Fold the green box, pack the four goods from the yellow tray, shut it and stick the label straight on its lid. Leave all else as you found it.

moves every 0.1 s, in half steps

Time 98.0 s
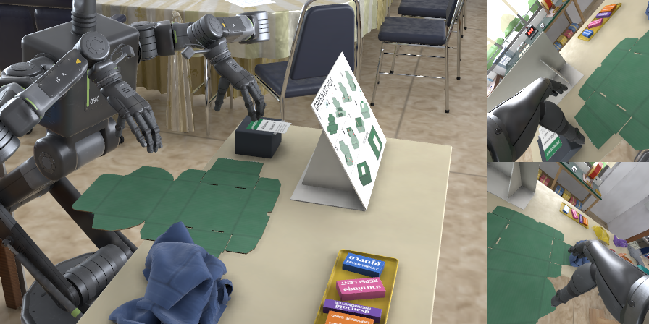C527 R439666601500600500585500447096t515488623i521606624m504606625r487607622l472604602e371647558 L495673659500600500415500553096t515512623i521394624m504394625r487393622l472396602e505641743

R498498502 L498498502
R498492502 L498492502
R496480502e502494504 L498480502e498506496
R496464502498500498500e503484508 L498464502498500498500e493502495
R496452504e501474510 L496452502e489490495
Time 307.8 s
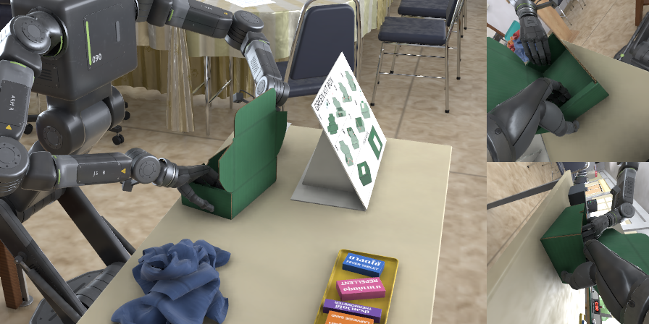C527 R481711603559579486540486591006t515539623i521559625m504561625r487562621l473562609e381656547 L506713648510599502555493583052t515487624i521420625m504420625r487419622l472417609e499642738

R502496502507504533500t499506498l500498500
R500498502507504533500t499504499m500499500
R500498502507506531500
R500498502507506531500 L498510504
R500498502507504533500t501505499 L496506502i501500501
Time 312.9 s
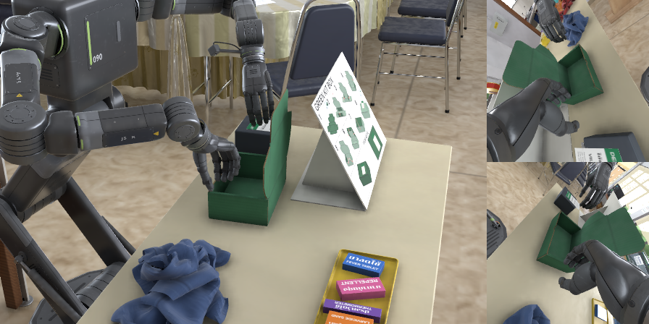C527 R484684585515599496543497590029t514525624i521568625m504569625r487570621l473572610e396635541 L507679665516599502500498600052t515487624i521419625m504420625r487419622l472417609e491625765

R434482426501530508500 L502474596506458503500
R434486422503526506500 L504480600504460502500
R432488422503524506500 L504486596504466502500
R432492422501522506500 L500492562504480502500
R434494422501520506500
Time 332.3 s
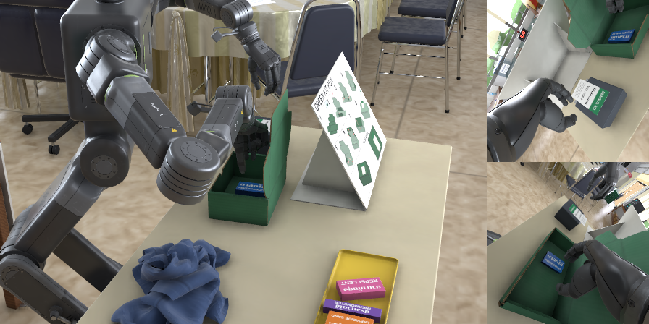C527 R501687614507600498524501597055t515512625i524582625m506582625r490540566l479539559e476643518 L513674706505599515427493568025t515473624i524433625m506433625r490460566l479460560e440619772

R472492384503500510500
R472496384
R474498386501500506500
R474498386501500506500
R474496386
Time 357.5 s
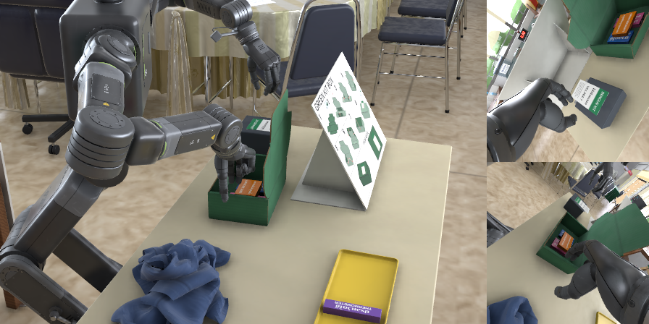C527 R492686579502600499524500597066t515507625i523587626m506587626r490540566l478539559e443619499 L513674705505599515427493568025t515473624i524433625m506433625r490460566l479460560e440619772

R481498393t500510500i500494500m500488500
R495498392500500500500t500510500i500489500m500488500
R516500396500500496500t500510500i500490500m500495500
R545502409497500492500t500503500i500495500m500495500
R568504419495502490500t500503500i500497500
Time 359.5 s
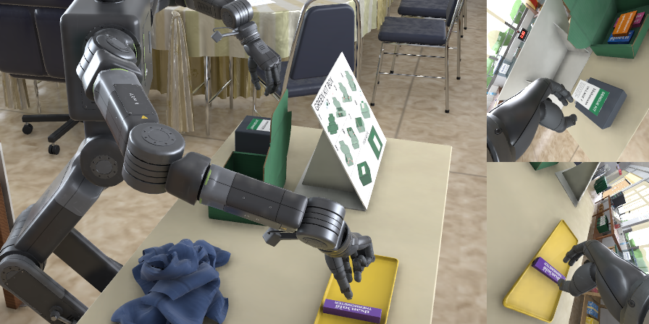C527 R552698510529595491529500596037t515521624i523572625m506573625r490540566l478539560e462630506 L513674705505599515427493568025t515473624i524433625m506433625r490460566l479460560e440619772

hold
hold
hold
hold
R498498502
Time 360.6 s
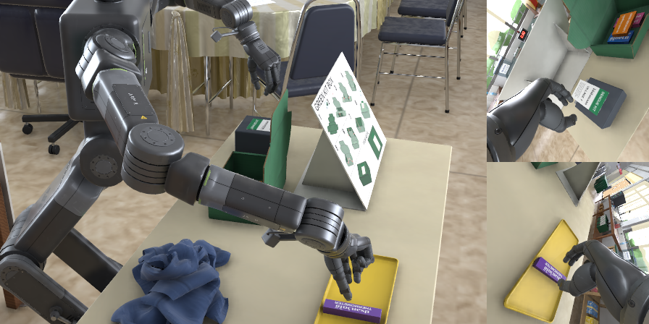C527 R552701510530595491529500596037t515521624i523572625m506573625r490540566l478539560e463631507 L513674705505599515427493568025t515473624i524433625m506433625r490460566l479460560e440619772

R504564502
R502556502502500500500
R500532500
R500510502
hold
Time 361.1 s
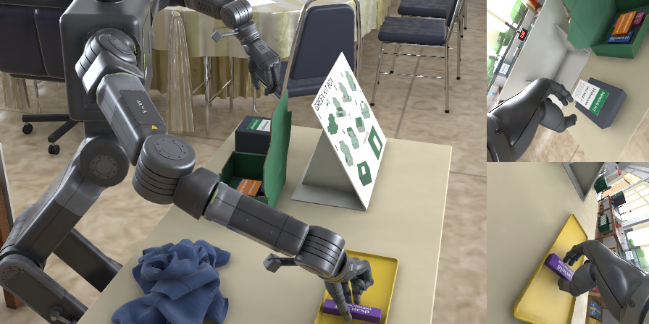C527 R552712510530595492529499596037t515521624i523572625m506573625r490540566l478539560e466637510 L513674705505599515427493568025t515473624i524433625m506433625r490460566l479460560e440619772

Rt500503500i501497500m500497500
Rt500509500i501492500m500492500
Rt500512500i500488500m500488500
Rt500502500i500498500m500499500
Rt501506499i499498499m500498499r500500498l501500499
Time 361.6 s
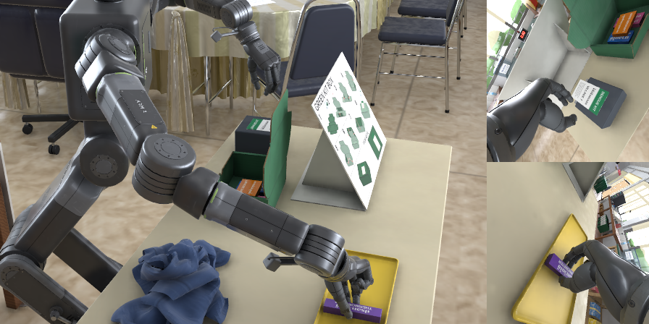C527 R552712510530595492529499596023t515527625i524565626m506565626r490540566l478539560e466637510 L513674705505599515427493568025t515473624i524433625m506433625r490460566l479460560e440619772

Rt501512496i499496498m500496497r500500497l501500497
hold
Rt500509498i500494499m500495499r500500497l501500497
Rr500500497
Rr500500497l500500498
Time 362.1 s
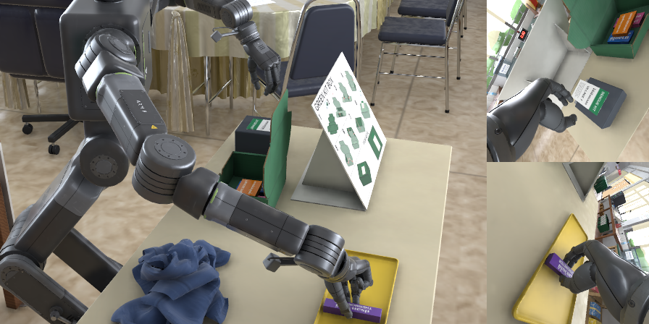C527 R552712510530595492529499596022t515529624i524565625m507566625r490540562l479539556e466637510 L513674705505599515427493568025t515473624i524433625m506433625r490460566l479460560e440619772

Rt501511497i499494498m499494498r500500497l500500498
Rt501512496i499493498r500500497l500500498
Rt501511497i499494499l500501498
Rt501509498i499495499m500496498r500501498l500501498
Rt501510498m500495498l500501498
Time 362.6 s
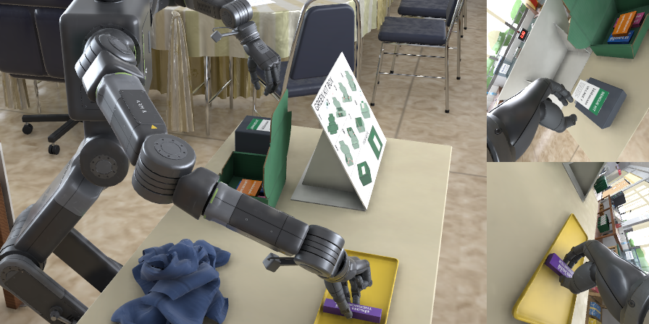C527 R552712510530595492529499596022t515528624i524565626m506565625r491540558l479540553e466637510 L513674705505599515427493568025t515473624i524433625m506433625r490460566l479460560e440619772

R500496500t501509498
R500474500m500496499r499501499l500501499
R500444500
R496412502r499501499
R489396509e467446471
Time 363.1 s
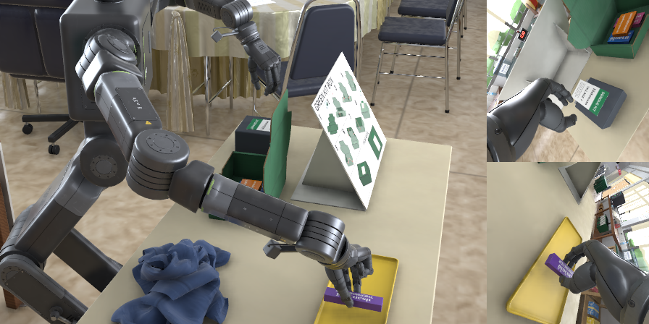C527 R552702510530595491529499596022t515528624i523565625m506565625r490541557l478542551e463633507 L513674705505599515427493568025t515473624i524433625m506433625r490460566l479460560e440619772

R466404526500500504500
R442428544503498510500r500502499
R423456558503498512500t501511497m500495498
R414480567503498512500t501513497i500494498m500494498
R411494569505498514500t501514496i500493498
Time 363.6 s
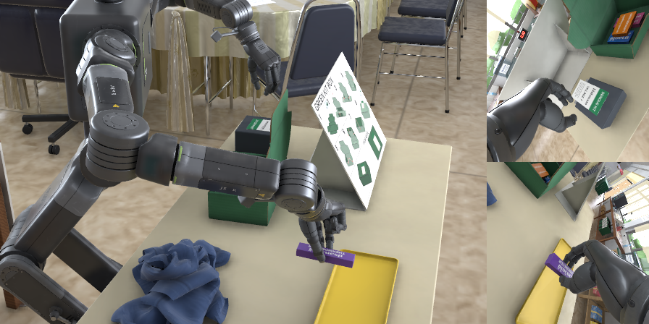C527 R537686522523597492528501596022t515529624i524565625m506565625r490543556l478542551e447620500 L513674705505599515427493568025t515473624i524433625m506433625r490460566l479460560e440619772

R413496569505496514500
R413496569505496514500
R411496569503498514500m499493497
R412496567503498514500
R413496569505498514500
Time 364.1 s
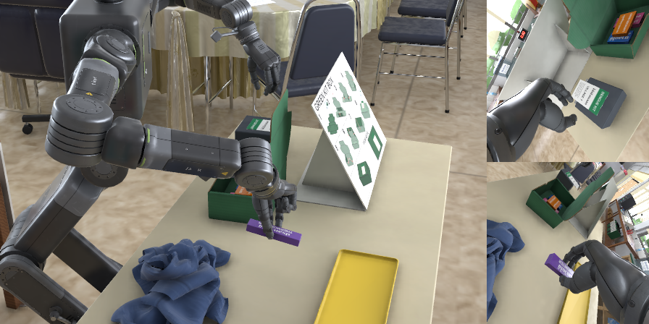C527 R513685540512599496526501596021t515529624i524565625m506565625r490543556l478542551e434613498 L513674705505599515427493568025t515473624i524433625m506433625r490460566l479460560e440619772

R413496569505498514500
R415496571505498514500t501512497i499494498m500495498
R426498580503496512500t501514496m500494498
R441500590503498510500t501509498i499496499m500496499
R470502600
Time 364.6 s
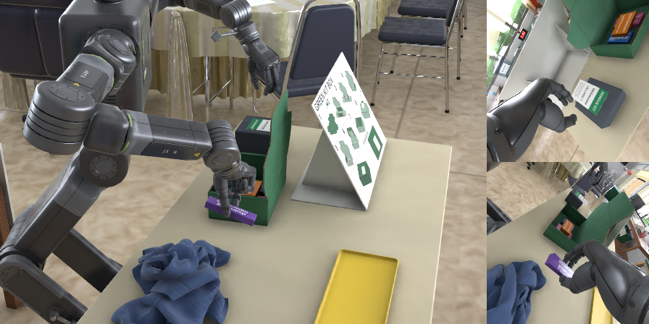C527 R492685560502600499524500597021t515529624i524565625m506565625r490543556l478542551e428608498 L513674705505599515427493568025t515473624i524433625m506433625r490460566l479460560e440619772

R497504609i499495499
R517506611
R525506612
R527506612500500498500e609568527
R529504610499500492500t501511497m500495498e611564541
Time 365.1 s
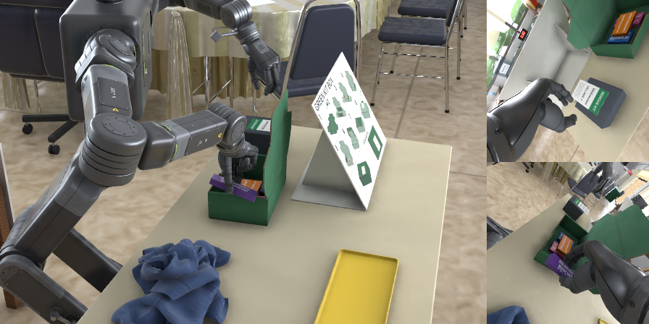C527 R495687589501600500524500597022t515528624i524565625m506565625r490543556l478542551e450625501 L513674705505599515427493568025t515473624i524433625m506433625r490460566l479460560e440619772

R527504610497500486500t501512497i499494499m500494498
R523506612497500486500t501514496i499493498m500493497
R525506612498500484500
R524506602498500484500
R515504565499502488500
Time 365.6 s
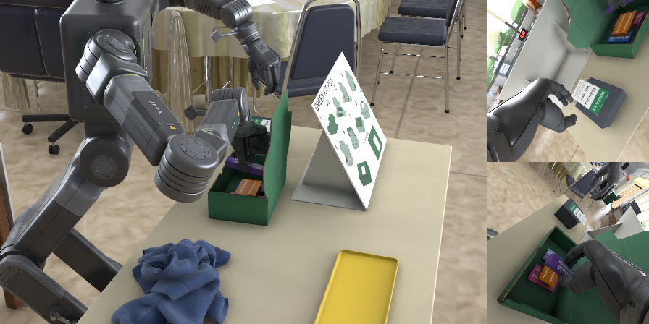C527 R502689618514599497524500597021t515529624i524565625m507565625r490543556l478542551e478642519 L513674706505599515427493568025t515473624i524433625m506433625r490460566l479460560e440619772

R504500522
Rt501511497i499495498m499495498
Rt501509498i499496499m499496499
hold
hold
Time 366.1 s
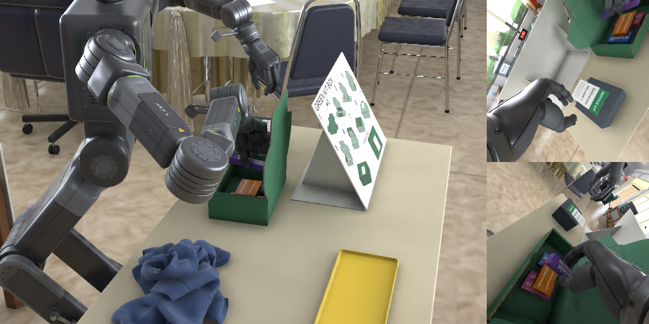C527 R503689621516599497525499597022t515529624i523565625m506565625r490543556l478542551e480644522 L513674705505599515427493568025t515473624i524433625m506433625r490460566l479460560e440619772

R500500498i500495499
R502502496
hold
R500500498
hold
hold
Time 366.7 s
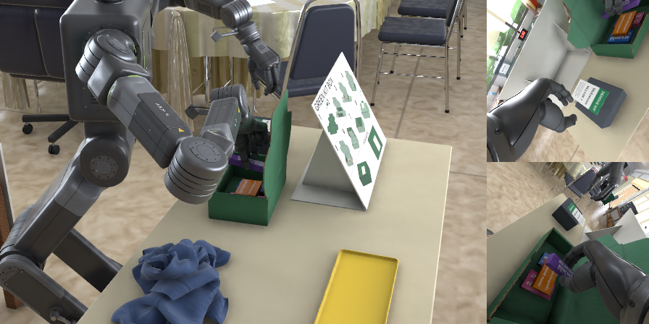C527 R503689621516599497524499597022t515528624i524565625m506565625r490543556l478542551e479644521 L513674706505599515427493568025t515473624i524433625m506433625r490460566l479460560e440619772

R498522496497500488500
R497546492494500477500
R495556494494500479500
R496552496496498484500
R498542498
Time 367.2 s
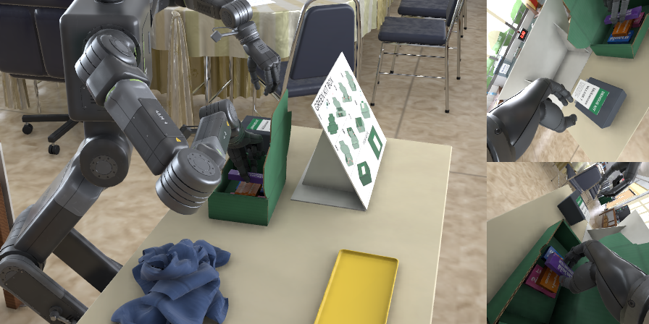C527 R503700620529595493524500597022t515528624i524565625m506565625r490543556l478542551e475651522 L513674706505599515427493568025t515473624i524433625m506433625r490460566l479460560e440619772

R500530498t501507498i499496499m500497499
R502514500t500502500i500499500m500499500
R500504500t500499500i500501500m500501500
Rt500499500m500501500
Rt500498500i500502500m500502500
Rt500498500i500503500m500503500
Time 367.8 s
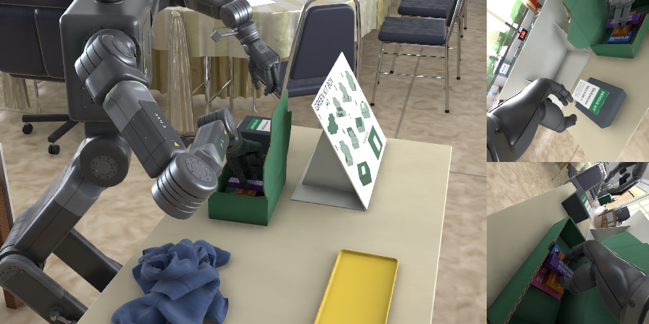C527 R503704620530595493524500597025t515526624i524566625m506567626r490543556l478542551e474653522 L513674706505599515427493568025t515473624i524433625m506433625r490460566l479460560e440619772

Rt500495500i500506500m500505500r500499501l500499501
Rt500496500i500507500r500499502l500498504
Ri500506500r500498506l500499503
Rr500499504l501499505
Ri500499500r500499506
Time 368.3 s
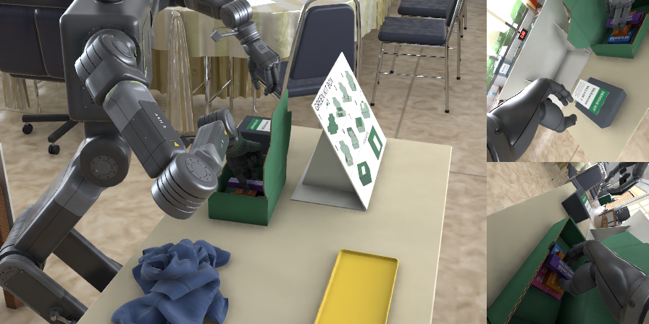C527 R503704620530595493524500597036t514522624i524573625m506572626r490541560l478540554e474653522 L513674706505599515427493568025t515473624i524433625m506433625r490460566l479460560e440619772

Rr500499505l501499504
Ri500498500r500499503l500500502
Rr500500502l500500502
Ri500499500
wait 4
R502498500
hold
hold
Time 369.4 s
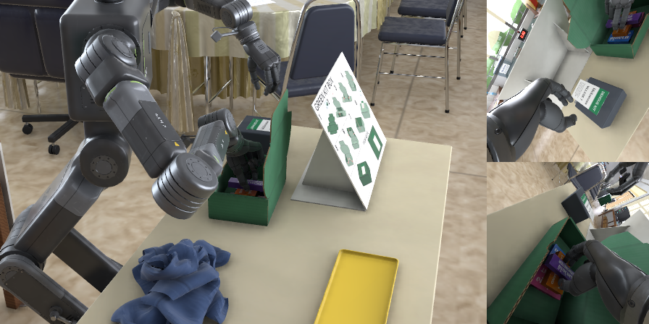C527 R503704620530595493524500597035t514522624i524571625m506572626r490540566l479539560e474653522 L513674706505599515427493568025t515473624i524433625m506433625r490460566l479460560e440619772

hold
R500474498500502502500
R500448496503502508500t501503500i500498500m500497500
R497432492507500527500i500499500m500498500
R495426490511498547500t500501500
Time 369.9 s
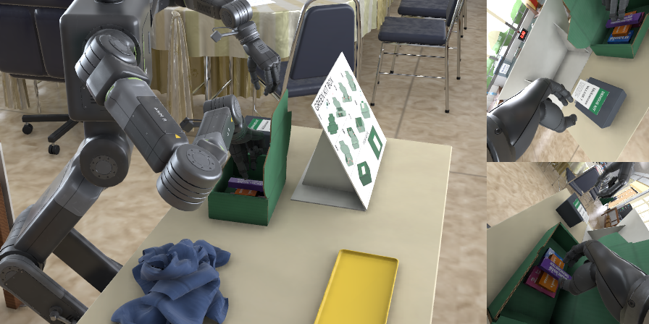C527 R502695619522597495524500597031t515524624i524570625m506570626r490540566l479539560e476648521 L513674706505599515427493568025t515473624i524433625m506433625r490460566l479460560e440619772

R497438492510500541500t500501500i500499500m500499500
Rt500506499i500497500m500496499r500500499l500500499
R500494498501500506500t500502500m500498500r500499500l501500500
R500498500500500502500t500504499m500497499r500500499
Rt500499500m501500500r500500501
hold
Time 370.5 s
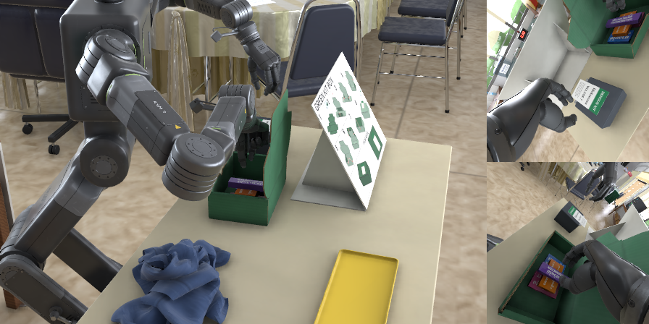C527 R501687619504600499524500597024t515528624i524567625m506566625r490540566l479539559e478641519 L513674706505599515427493568025t515473624i524433625m506433625r490460566l479460560e440619772

R500500498 B495501496
B485504487
B472508476
B460511466
B450514459
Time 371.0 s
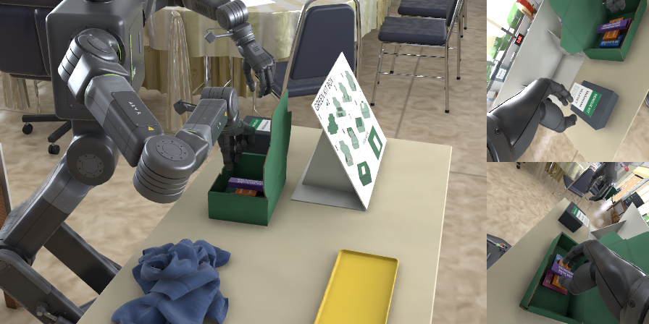C527 R489688616503600499530500595026t515527624i524567625m507567625r490540566l479539560e459641518 L507675702505599515432493573025t515473624i524433625m506433625r490460566l479460560e438619773

B445516454
B444517452
B447516454
B453514459
B461511467
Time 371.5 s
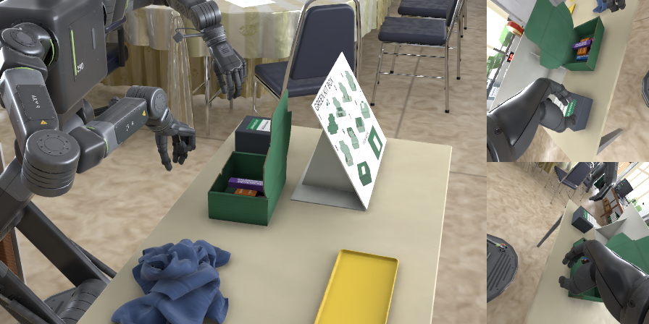C527 R455687614504600498546500589026t515527624i524567625m507567625r490540566l479539560e410641523 L487674696509599513445494583025t515473624i524433625m506433625r490460566l479460560e433619777

B472508476
B486504488
hold
hold
hold
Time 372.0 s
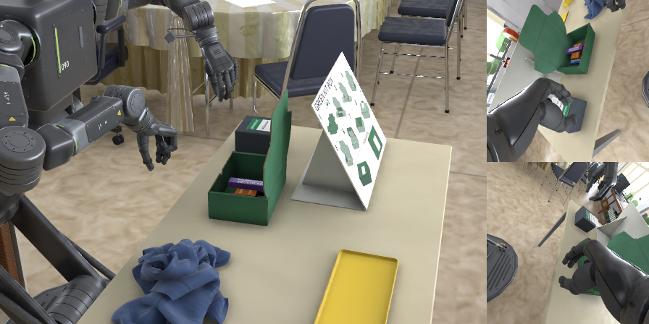C527 R447688614503600498550500586026t515527624i524567625m507567625r490540566l479539560e397641525 L483675694509599513449493586025t515473624i524433625m506433625r490460566l479460560e432619778

hold
hold
hold
hold
hold
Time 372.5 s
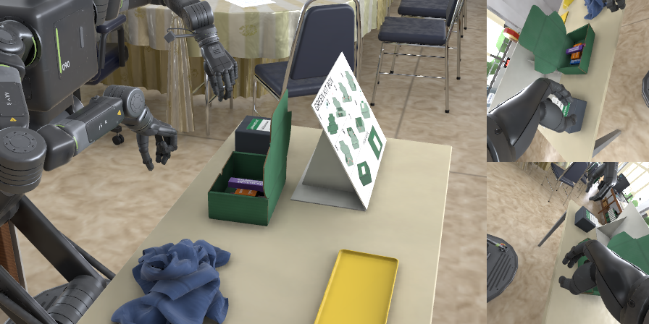C527 R447687614504600498550500586026t515527624i524567625m507567625r490540566l479539560e397641525 L482674695509599513449493586025t515473624i524433625m506433625r490460566l479460560e431619778

R499494494 L499496492
R496460476500502500500 L490482457498498500500
R489424455502506500500 L482466419494494503500
R490408443508522501500 L478456400488484505500
R496406442517538504500 L480454398483472508500
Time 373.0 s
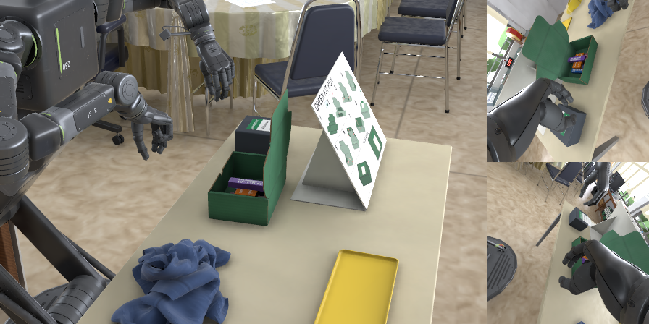C527 R445675607503600500556498583026t515527624i524567625m507567625r490540566l479539560e390633520 L479669681506599509444496583025t515473624i524433625m506433625r490460566l479460560e441621772

R521410450519546506500 L494452404477468508500
R548418459519546504500 L517448410475466509500
R576436474519546504500 L547448427475466509500e556496442
R595448484519548506500 L573448442477468510500
R601458490519546506500 L586448455477468508500
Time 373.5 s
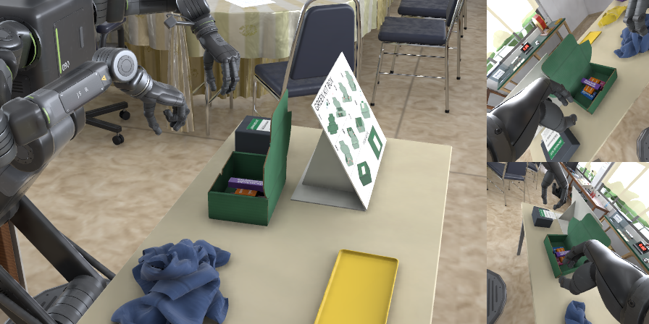C527 R459656598502599517585490551026t515527624i524567625m507567625r490540566l479539560e388627518 L486656659498599489422505562025t515473624i524433625m506433625r490460566l479460560e457622757

R602460492518546502500e560498520 L588448459475468509500
R600460492516548502500 L589448461475468509500
R598460492516548502500 L587450461477468508500
R598460494518548502500 L588456457477466506500e533494446
R600462494518546502500 L588466451477468506500e532496440
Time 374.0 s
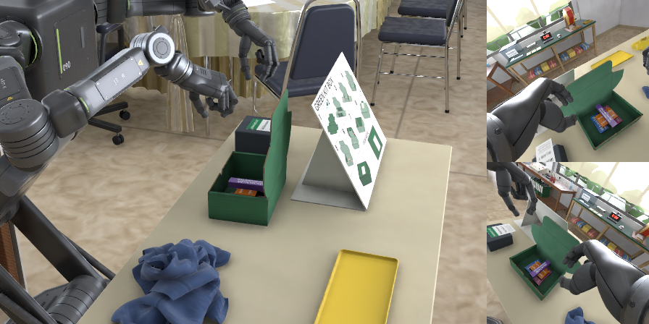C527 R484646596508595529598488513026t515527624i524567625m507567625r490540566l479539560e405627525 L507644648496595469408508538025t515473624i524433625m506433625r490460566l479460560e466621744

R602466498517546504500 L587484443482478504500e533500430
R601476502514544503500 L578500440490488501500
R602492512510532501500 L548504461
R596504518504516500500 L515500486500498498500
R560506516
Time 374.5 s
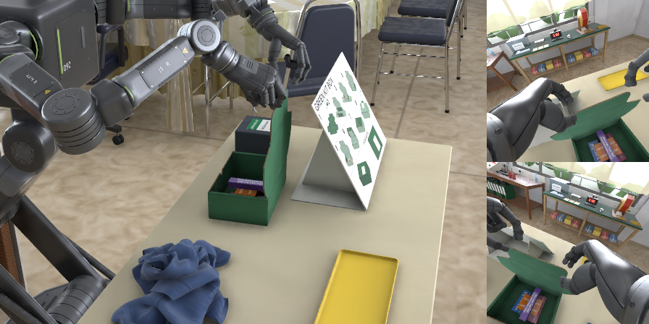C527 R514641597516591538597492477026t515527624i524567625m507567625r490540566l479539560e424626538 L526642634497591459403508524025t515473624i524433625m506433625r490460566l479460560e472621731

R519502510
hold
hold
R498500498 L500500498
L500500500
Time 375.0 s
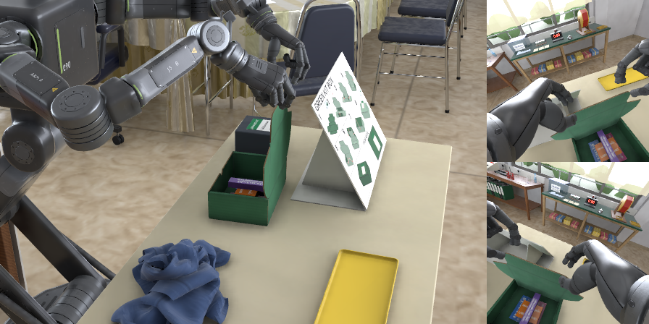C527 R517641598517591537597491476026t515527624i524567625m507567625r490540566l479539560e425626539 L526641635498591459403509524025t515473624i524433625m506433625r490460566l479460560e472621731

hold
hold
hold
R497516506t500501500i500498500m500498500 L496516496t500498500i500502500m500503500
R497534512t500503500r500500499 L493534493t501494499i500503500m500504499r500500499l500500499
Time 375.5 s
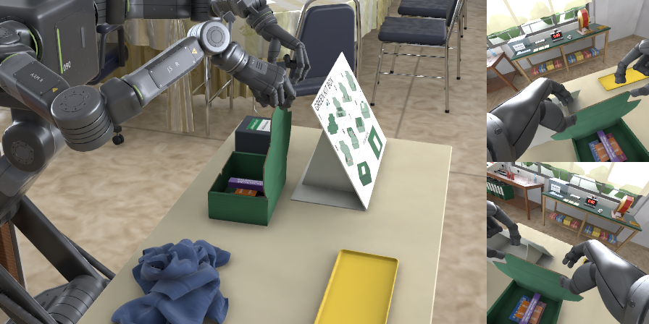C527 R517643598517591537597491476025t515527624i524567625m507567625r490540566l479539560e425627539 L526643634498591459403509524025t515473624i524433625m506433625r490460566l479460560e472622731

R498544516502500500500t501516496i499492498m499492497r500500497l500500498e498518502 L493544491t500499500i500502500m500502500
R497540514t500503500i500496500m500496500r500500499l499500500 L493540491t500497500i500505500m500505500
R497524508t500501501i500497501m500497501r500500501 L493524495l500501500
Ri501498501m500498502l500500501 Lt500497501i500505500m500505500r500500501
Rt500501501i500495500m500496500 Lt500497500i500505500m500505500
